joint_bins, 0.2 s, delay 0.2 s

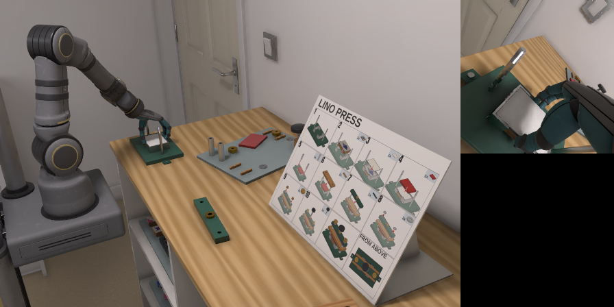R joints -12 4 35 132 -62 32 97, 365 228 986, 0 1 -100, 100 1 0, 56, tips 13 5 105, 20 73 105, 6 73 105. Torso joints 593. Base. Camera -3 -1289 1652, 34 83 -43, 91 -41 -7

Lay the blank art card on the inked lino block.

128 128 128 128 129 128 128 167 128 127 128 127 129 128 128 128 128 128 128 128 128
